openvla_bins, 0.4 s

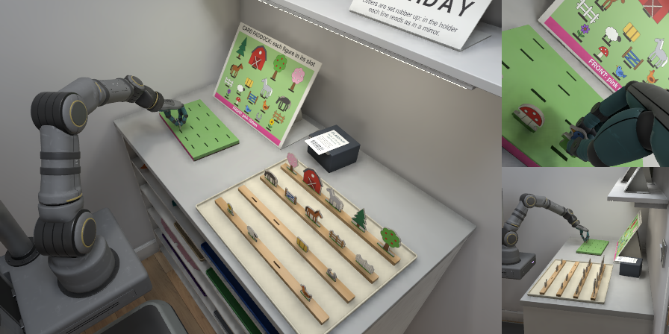R -249 -153 1219, 9 68 73, 87 -41 28, 0, tips 13 34 104, 17 45 105, 3 45 105. Base. Camera 769, -1 -73 -68

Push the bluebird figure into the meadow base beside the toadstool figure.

129 133 132 130 118 122 0 128 128 128 128 128 128 128 128 128 128 128 128
